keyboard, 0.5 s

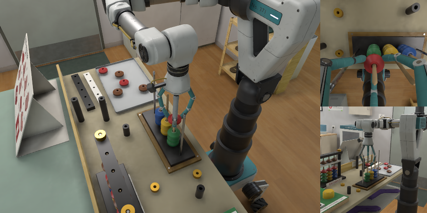R 50 603 535, 1 100 1, 9 -1 100, 39, tips 0 -25 199, 23 14 199, -22 14 199. Base. Camera 765, 0 71 70, 100 0 0

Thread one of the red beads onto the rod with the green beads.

> f31 x15
